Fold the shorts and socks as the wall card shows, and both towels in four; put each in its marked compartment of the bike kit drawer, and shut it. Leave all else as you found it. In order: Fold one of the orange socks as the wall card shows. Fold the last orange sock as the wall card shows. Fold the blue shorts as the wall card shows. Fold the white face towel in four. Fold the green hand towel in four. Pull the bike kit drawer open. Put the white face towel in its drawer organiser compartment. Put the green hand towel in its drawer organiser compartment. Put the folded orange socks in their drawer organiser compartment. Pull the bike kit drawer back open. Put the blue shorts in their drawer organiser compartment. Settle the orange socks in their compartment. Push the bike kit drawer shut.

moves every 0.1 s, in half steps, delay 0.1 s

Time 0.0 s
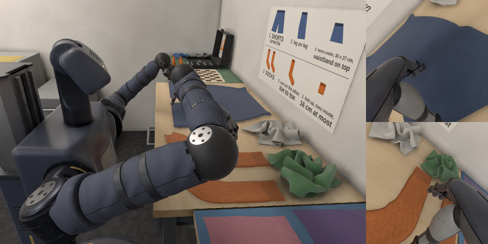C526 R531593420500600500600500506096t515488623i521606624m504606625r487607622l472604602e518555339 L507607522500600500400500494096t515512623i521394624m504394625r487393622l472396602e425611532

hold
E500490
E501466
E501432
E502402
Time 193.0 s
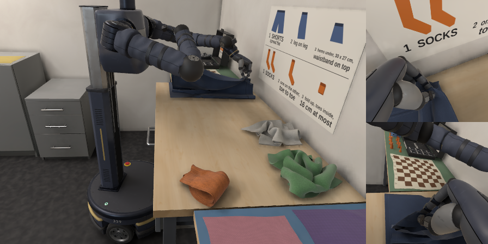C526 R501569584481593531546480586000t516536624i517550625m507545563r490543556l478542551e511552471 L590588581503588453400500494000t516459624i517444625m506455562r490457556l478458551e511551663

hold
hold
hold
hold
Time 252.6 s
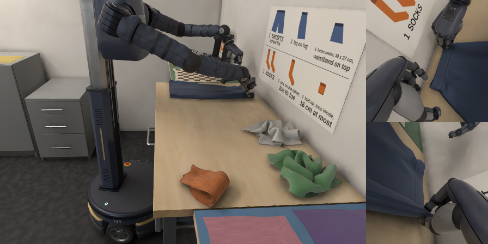C526 R597609575542589518520472594000t513536625i517552626m506544567r490541559l479540554e512552501 L580583617500600500425500566038t515490624i515417626m507457574r490460566l478461559e496539676

R484436500506498498500t504517494i503483493m500500497l500501498
R480438502506498498500r500501498
R480446502506496498500m500501498l500501499
R480454502506496500500t503520493i502479491r500501499l500501499
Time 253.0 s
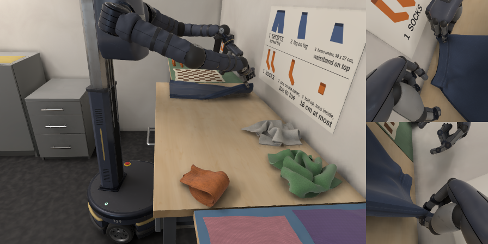C526 R594596576543587522518468593000t514536625i519552626m506544564r490542557l478541552e514545490 L580583617500600500425500566038t515490624i515417626m507457574r490460566l478461559e496539676

R482464502506498500500t503523491i502476489r499501499
R486476502t504526490i503473487
R494488500t505529488i505471485
R498496500t506531486i506468483r500501500
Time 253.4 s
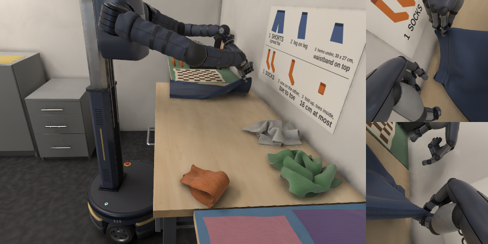C526 R590589576543587525517465592000t513536625i517552626m506545563r490542556l478542551e514541485 L580583617500600500425500566038t515490624i515417626m507457574r490460566l478461559e496539676

Rt506532486
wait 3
R492488500e504484492 L498498502
R484476502e506468484 L496496504
R476462502500500498500e508456478 L492494506
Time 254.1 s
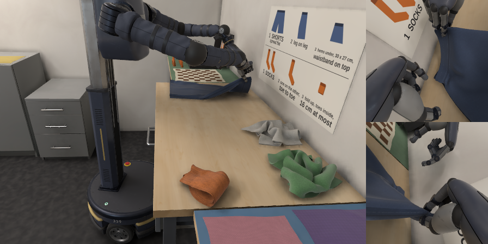C526 R590589576543587525517465592000t513537625i517552626m506545563r490543556l478542551e515540484 L580583618500600500425500566038t515490624i515417626m507457574r490460566l478461559e495539676

R468454502e506442472 L490492508
R462452500500498498500 L490492508
R458454500 L492492508
R456458502498500498500 L492494508
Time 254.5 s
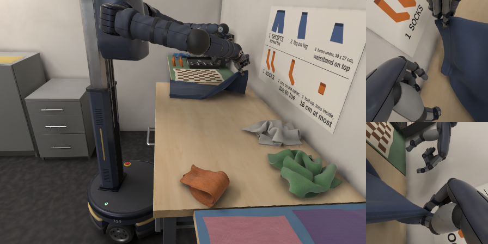C526 R583579577545586525516465592000t513537625i517552626m506545563r490543556l478542551e516528478 L578582619500600500425501566038t515490624i515417626m507457574r490460566l478461559e494538678

R454460502 L492494508
R454466502 L492494508
R458472500500500500500 L494492506
R468478500 L494494504
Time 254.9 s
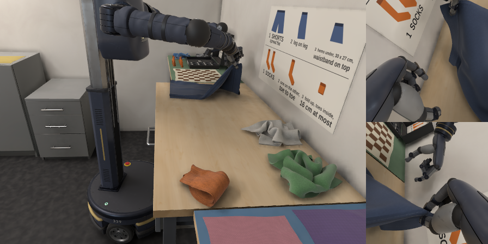C526 R574571577546586524515465593000t513537625i517552626m506545563r490543556l478542551e515522473 L577580621500600500425501566038t515490624i515417626m507457574r490460566l478461559e492537679

R476484500
R486494500 L498500502
R496498500
hold
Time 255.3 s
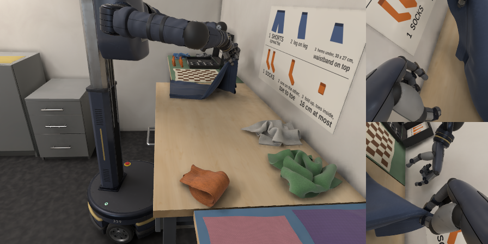C526 R568568577546585524516465593000t513537625i517552626m506545563r490543556l478542551e514523470 L576580622500600500425500566038t515490624i515417626m507457574r490460566l478461559e491537680

hold
hold
hold
L500498500
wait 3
R490496500 L498500494498504504500t500503500i500497500
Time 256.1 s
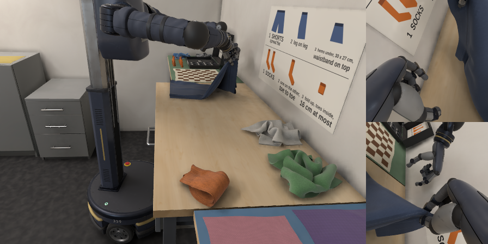C526 R569568577546586524515465593000t513537625i517552626m506545563r490543556l478542551e514523470 L576580622500600500425500566038t515490624i515417626m507457574r490460566l478461559e491536680

R478492502 L498502488494512508500
R468488502 L496502482488518514500t500503500
R462486502 L496504476484524516500
R462488504 L496506472484526518500
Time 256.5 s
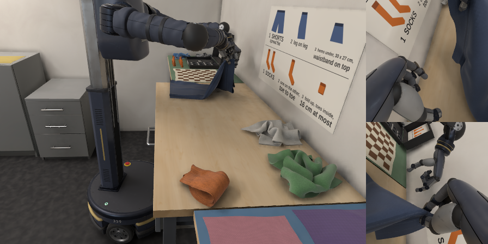C526 R563566578546585524515465593000t513537625i517552626m506545563r490543556l478542551e513524469 L575580619492599494432499574042t515492624i515414626m507457574r490460566l478461559e494538678

R462492506 L494508470486526520500
R462496506 L494510468486526520500
R464498504 L494512466488526520500
R468498504 L494516464490526522500e544508454
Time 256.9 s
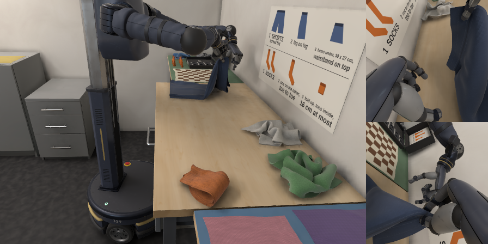C526 R554564579546585524515465593000t513537625i517552626m506545563r490543556l478542551e512528467 L573582611473595486451499587042t515493624i515414626m507457574r490460566l478461559e503542668

R470498506 L494518464490526522500
R472498506 L494518464490524520500
R476498504 L492518466492522516500
R482498504 L494516474494516514500
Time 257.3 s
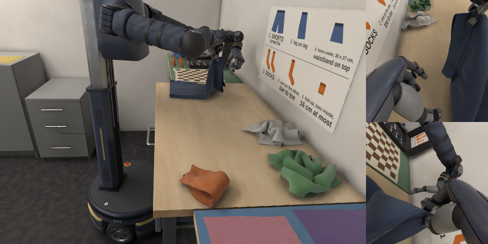C526 R549564580546585524515465593000t513537625i517552626m506545563r490543556l478542551e511530467 L571586604458590486466499594042t515493624i515414626m507457574r490460566l478461559e510544660

R488498502 L496512482496512510500
R492500502
L498500498
L498498500500500500500
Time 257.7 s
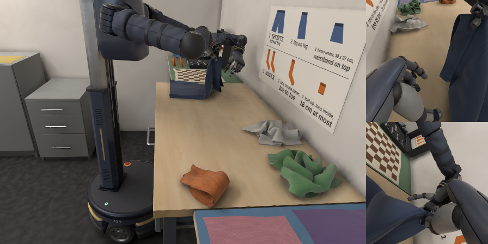C526 R547564581546586524515465593000t513537625i517552626m506545563r490543556l478542551e511531467 L570588601452587487473500596042t515493624i515414626m507457574r490460566l478461559e514545653

hold
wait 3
L500500500
L500502494500502500500
L502506480498504498500
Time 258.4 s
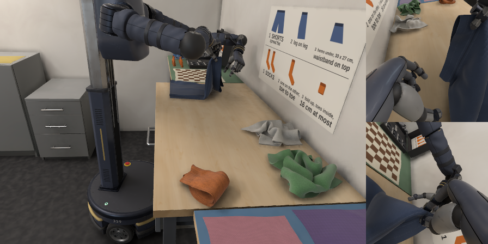C526 R547564581546586524515465593000t513537625i517552626m506545563r490543556l478542551e511531467 L570588601452587487473500596042t515493624i515414626m507457574r490460566l478461559e514545653

L502510462498508496500
R500498498 L502514448498512496500
L500516444498514496500
L498518448496514494500
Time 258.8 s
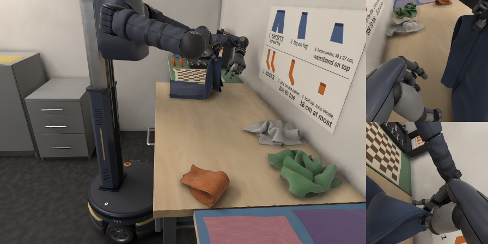C526 R547564581546586524515466593000t513537625i517552626m506545563r490543556l478542551e511531467 L571590594453587488479502598042t515493624i515414626m507457574r490460566l478461559e517546648

L498520454496514494500
L496520462496514494500
L492520470498516496500
L484522476498518502500
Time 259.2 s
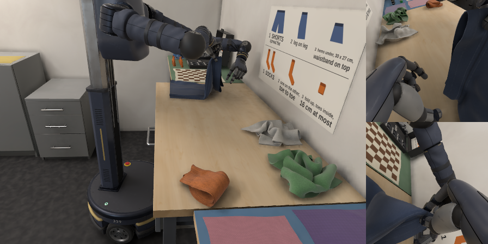C526 R547564581546586524515465593000t513537625i517552626m506545563r490543556l478542551e511531467 L570594583455589491490505599042t515493624i515414626m507457574r490460566l478461559e519548640

L474522480500520508500
L460524484500520512500e504506480
L454522490500518512500
L458518496500516510500
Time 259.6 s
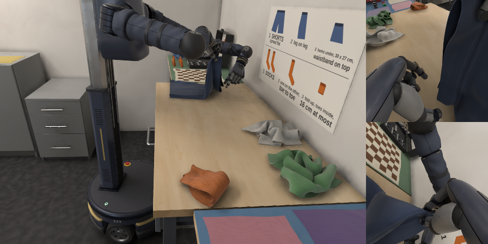C526 R547564581546586524515465593000t513537625i517552626m506545563r490543556l478542551e511531467 L564599579450587497504506600042t515493624i515414626m507457574r490460566l478461559e521550634

L466514498502512508500
L474510500502508506500
L482506502500506504500
hold
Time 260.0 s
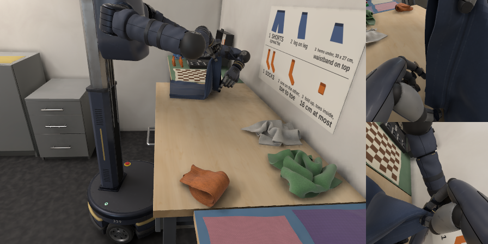C526 R547564581546586524515465593000t513537625i517552626m506545563r490543556l478542551e511531467 L556602579445583503513505599042t515493624i515414626m507457574r490460566l478461559e519552634

hold
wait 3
Lt500499500
Lt500495500i500504500
L498498500
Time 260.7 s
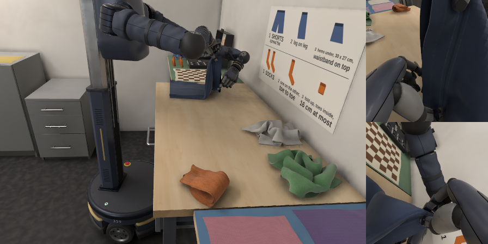C526 R547564581546586524515465593000t513537625i517552626m506545563r490543556l478542551e511531467 L555603579444583503514506599042t515493624i515414626m507457574r490460566l478461559e519553634

L498496500t500495500i500504500
L498496500t500496500i500505500
L498496500
Lt500497500i499505500
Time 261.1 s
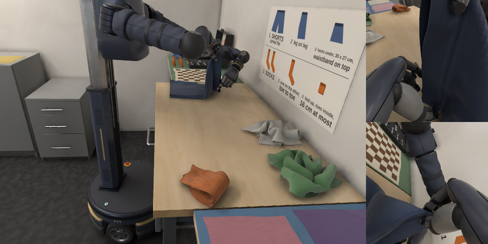C526 R547564581546586524515465593000t513537625i517552626m506545563r490543556l478542551e511531467 L555602579444583503514506599034t515487624i515419626m507457574r490460566l478461559e519553634

L498498502t500497500i499505500
Lt500496500i500505500
L498498500t500496500i500506500
Lt500496500i500506500
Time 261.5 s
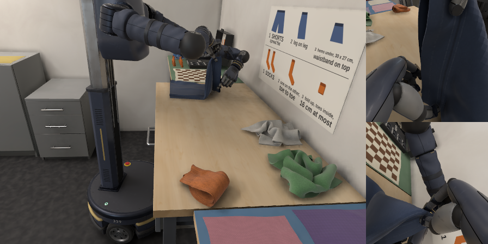C526 R547564581546586524515465593000t513537625i517552626m506545563r490543556l478542551e511531467 L555602580444583503514506599028t515484624i515425626m507457574r490460566l478461559e519553635

Lt500496500i500506500
Lt500496500i500506500
Lt500496500i500506500
Lt500496500i500506500
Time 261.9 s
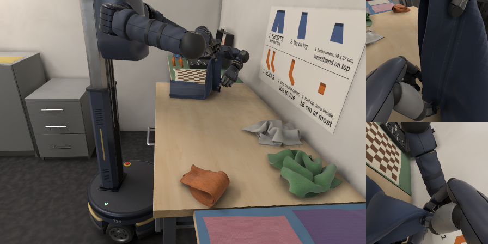C526 R547564581546586524515465593000t513537625i517552626m506545563r490543556l478542551e511531467 L555602579444583503514506599019t515479624i515433626m507457574r490460566l478461559e519553635

Lt500495500i501507500
Lt500495500i501507500
Lt500495500i501507500
Lt500495500i501507500
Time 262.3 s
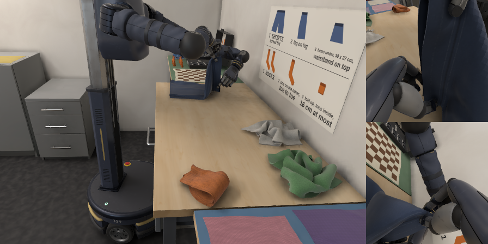C526 R547564581546586524515465593000t513537625i517552626m506545563r490543556l478542551e511531467 L555602579444583503514506599011t515474624i516440626m507457574r490460566l478461559e519553635

Lt500495500i501507500
Lt500495500i501507499
Lt500495500i501507498
Lt500494500
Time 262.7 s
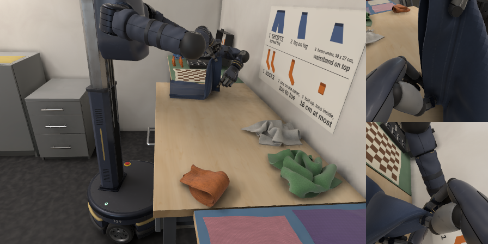C526 R547564581546586524515465593000t513537625i517552626m506545563r490543556l478542551e511531467 L555602579444583503514506599002t515469625i517448626m507457574r490460566l478461559e519553635

Lt500493500
Lt500492499
Lt500491497i501506498
Lt502480493i503519493m500500498r500500498l501500498
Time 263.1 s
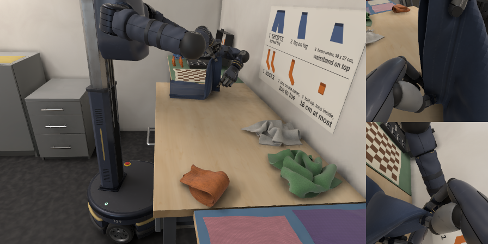C526 R547564581546586524515465593000t513537625i517552626m506545563r490543556l478542551e511531467 L555602579444583503514506599000t515466626i517447626m507457574r490460566l478461559e519553635

Lt503471487i505529485m500500497r500500497
Lt504467485i506532483m500500497l501500497
Lm500500497r500500497
Lm500500497r500500497l501500498
Lm500500497r500500497l500500498
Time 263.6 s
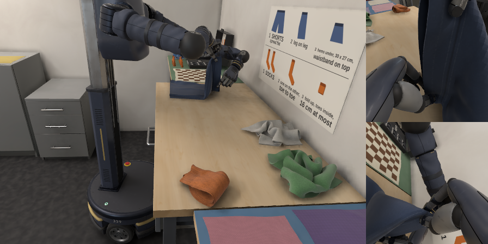C526 R547564581546586524515465593000t513537625i517552626m506545563r490543556l478542551e511531467 L555602579444583503514506599000t514465625i517448626m507457570r490460563l479461556e519553635

L504496506500496498500m500500497r500500497l500500498
R500500498 L514488518500492496500m500500497l500500498
R502500496 L524480532500486492500m500500497r500499497l500499498
R504502494 L532472544500478486500m500500497l500499498
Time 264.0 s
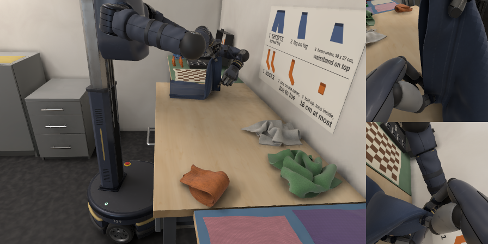C526 R547564580546586524515465593000t513537625i517552626m506545563r490543556l478542551e511531467 L556601581445584502511506599000t514464625i517448626m507456566r490460560l479461554e519552637

R504502494 L532470550500474484500m500499498
R504502494 L526468550500474484500r499499498l500499499
R502502494 L518468546500474484500m500499499l500499499
R502502492 L510468542500474484500r500499499
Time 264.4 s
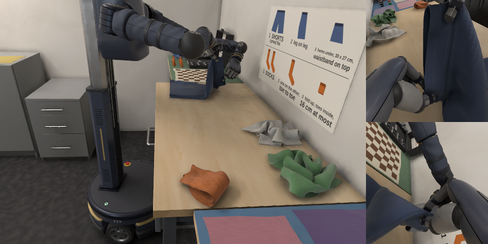C526 R548565579546586524515465593000t513537625i517552626m506545563r490543556l478542551e511531466 L563595591456589493494505600000t514464625i517448626m507456563r490459557l479459552e515550649

R500502492500502500500 L500466538500474484500r500498499e458484568
R498502494 L492466536502474486500e454480568
R498502494500504498500 L488466534504472486500
R498502494 L484466532504472486500
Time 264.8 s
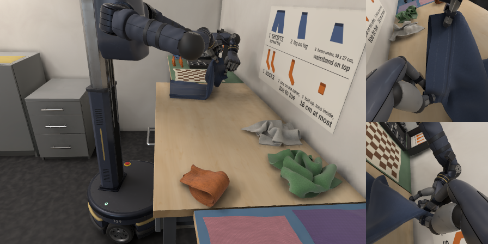C526 R548565578546585524516465592000t513537625i517552626m506545563r490543556l478542551e510531465 L565587599469594486475506597000t514464625i517448626m507455563r490457556l478459551e506546663

R498502494500504500500 L480466532502474486500
R498502492500504500500 L478468530502474486500
R498502492500504500500 L476468524504472488500
R498502492500504500500 L474470520504472488500
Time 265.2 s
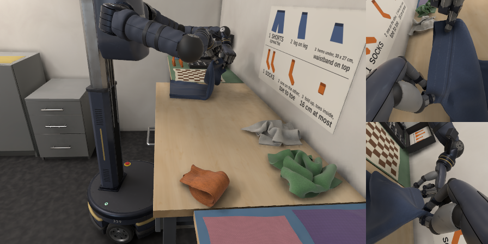C526 R548566576547585523519465592000t513537625i517552626m506545563r490543556l478542551e509533464 L561580606483597483456508590000t513464625i517448626m507455563r490457556l478459551e494542676

R498502492500504500500 L474472514504474486500
R496502492500506500500 L472476510504474486500
R494504492498506500500 L468478506504472486500
R492504492498506500500 L462480504504472486500
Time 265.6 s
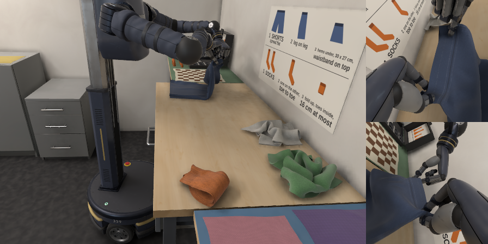C526 R548567575548585521522465591000t512537625i517552626m506545563r490543556l478542551e508535463 L556574609496599484440510579000t513464624i517448626m507455563r490457556l478459551e483535685

R490504492498508498500 L460484502504476486500t506469486
R488504490498508498500 L460486502504478488500
R490504492 L464490502504480490500
R494504492500504500500 L472492502502484494500
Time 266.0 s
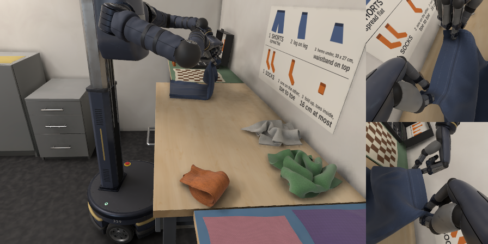C526 R545568574550585519526465590000t512537625i517552626m506545563r490543556l478542551e507538463 L548570609509599487427516567000t512463624i517447626m507455563r490457556l478459551e472527691

R498504494 L482496502502490496500
R500502494
R502500496498502500500
R502500496
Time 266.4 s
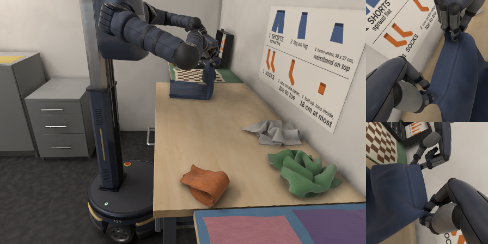C526 R544568574550585519527465590000t512537625i517552626m506545563r490543556l478542551e507539463 L544569609514598489423518561000t512463624i517447626m507455563r490457556l478459551e469524692

hold
hold
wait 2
B493500499
B478500499
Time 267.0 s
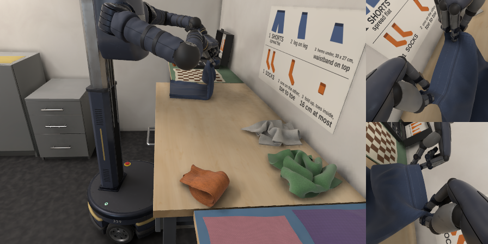C526 R544568574550585518527465590000t512537625i517552626m506545563r490543556l478542551e507539463 L544569609514598489423518561000t512463624i517447626m507455563r490457556l478459551e469524692

B463500500
B455500500
R486494496 B454500500
B461500500
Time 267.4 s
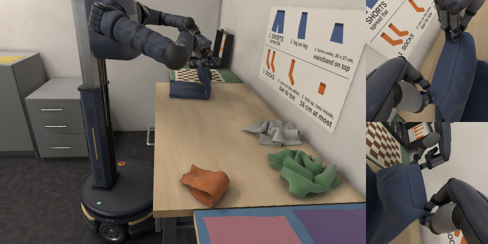C526 R531568575550585518527465590000t512537625i517552626m506545563r490543556l478542551e493539464 L531569610514598489423518561000t512463624i517447626m507455563r490457556l478459551e455524694

R510506494498502500500 B476500500
hold
hold
hold
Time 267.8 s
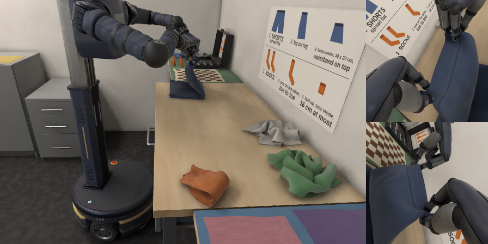C526 R518568576551584518527465590000t512537625i517552626m506545563r490543556l478542551e482540465 L518569611515598489423518561000t512463624i517447626m507455563r490457556l478459551e444524695

hold
hold
hold
hold
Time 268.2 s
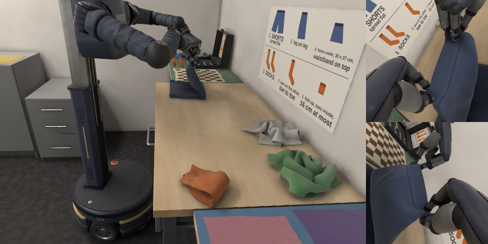C526 R519568576550584518527465590000t512537625i517552626m506545563r490543556l478542551e482540465 L519569611514598489423518561000t512463624i517447626m507455563r490457556l478459551e444524695

hold
R500500500500500500500 L500500500500500500500
hold
R498498498
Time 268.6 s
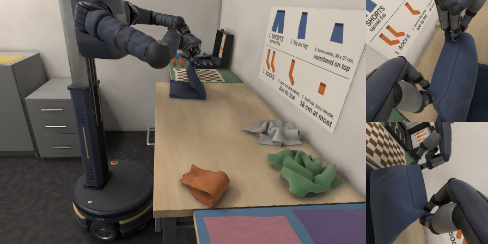C526 R519568576550585518527465590000t512537625i517552626m506545563r490543556l478542551e482540465 L519569611514598488423518561000t512463624i517447626m507455563r490457556l478459551e444524695

hold
R502504496500500498500 L504504502502500498500
R502510494500500492500 L502510498502500490500
R500518490500502486500 L498518492502500482500
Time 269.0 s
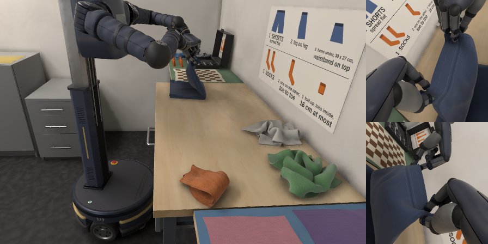C526 R519568576551584519526464590000t512537625i517552626m506545563r490543556l478542551e482540465 L519569611515598489423519561000t512463624i517447626m507455563r490457556l478459551e444524695

R498528486500502478500 L492528488504500474500
R496538486500502474500 L488536486504500468500
R496542486500502472500 L486540486504500464500
R494544488500500472500 L482542488504500464500e484532498
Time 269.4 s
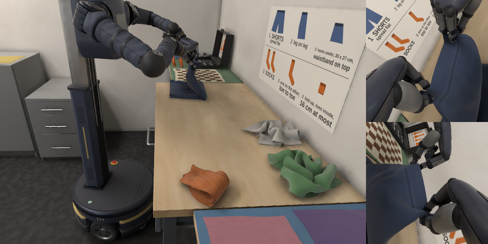C526 R519573574563576518522460589000t512537625i517552626m506545563r490543556l478542551e477549463 L518574608533594490428532561000t512463624i517447626m507455563r490457556l478459551e442525695

R486546490500500474500 L474544488504500468500e480542498
R476548490502500476500 L468548490504500468500e474548496
R468550490502500476500 L462546492502500468500e466552492
R462552490502502476500 L454548492502500470500e458554492
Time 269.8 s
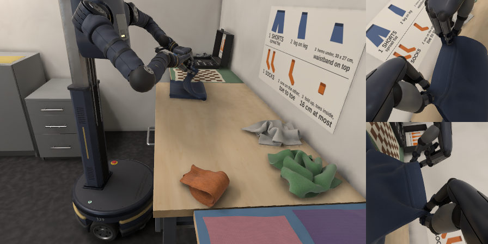C526 R516584572577561519513456589000t512537625i517552626m506545563r490543556l478542551e463566461 L512584605557582492439549563000t512463624i517447626m507455563r490457556l478459551e436536694

R462544492500502478500 L454544494502498474500e462548490
R468534494500500484500 L464534496502500478500
R482522494500500490500 L478522498502500486500
R496510496
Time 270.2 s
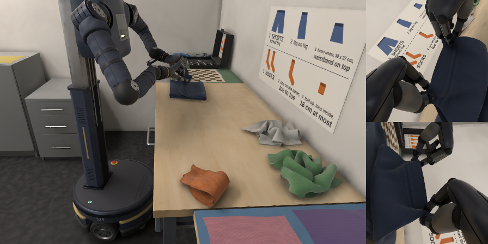C526 R509592571584550519507454589000t512537625i517552626m506545563r490543556l478542551e452575461 L505592604570571492448558562000t512463624i517447626m507455563r490457556l478459551e430543693

L500502500
hold
hold
hold
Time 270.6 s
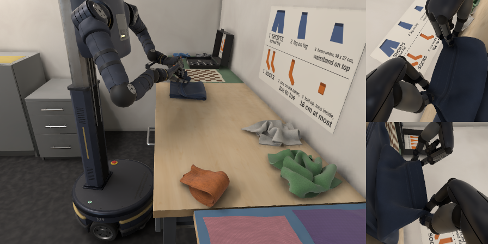C526 R508593570585548519506454589000t512537625i517552626m506545563r490543556l478542551e450576460 L504593604571570493449559562000t512463624i517447626m507455563r490457556l478459551e428544692

R508484500 L508484502
R518468500 L518468504502502502500
R528452502e538470500 L528454506502502506500
R534442502e548462500 L536442506500500508500
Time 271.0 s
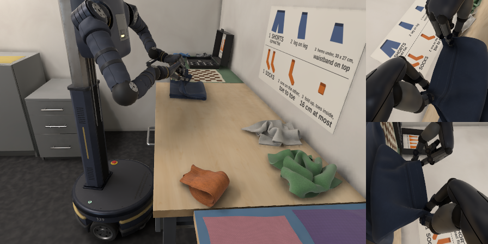C526 R510589571585548519506454589000t512537625i517552626m506545563r490543556l478542551e453574460 L506589604571570492448558563000t512463624i517447626m507455563r490457556l478459551e430542693

R536438502e550460502 L542438508500500508500
R538438502e548458502 L542438508500500506500
R540440504e546456504 L544438508500500506500
R542442504e544456506 L546440508500500506500
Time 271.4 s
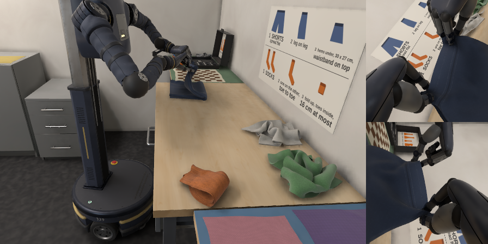C526 R518576571585548519506454589000t512537625i517552626m506545563r490543556l478542551e462566461 L514576605566574492445556562000t512463624i517447626m507455563r490457556l478459551e435534695

R546440504e544452506 L550438508502500504500
R548438504e542448506 L552434508502500504500
R550442504e538450504 L554438508500500504500
R550448504e534454508 L554446508500502504500
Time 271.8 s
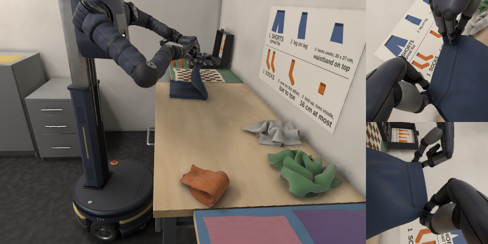C526 R527564573585548519506454589000t512537625i517552626m506545563r490543556l478542551e471557462 L525564607563577493442553562000t512463624i517447626m507455563r490457556l478459551e440530695

R552464502e528462508 L556460508
R554480502e520474510 L558476506500500502500
R556500502e514486512 L560496506
R558514502e510496514 L562510506
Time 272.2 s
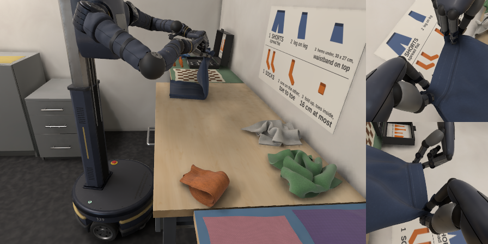C526 R538558573585548519506454589000t512537625i517552626m506545563r490543556l478542551e477549464 L537558608561579492441552562000t512463624i517447626m507455563r490457556l478459551e446533693

R554526502e506508518 L558524506
R550532502e502514518 L552530506
R540530502e500516516 L540528504
R528524500e500512512 L530520504
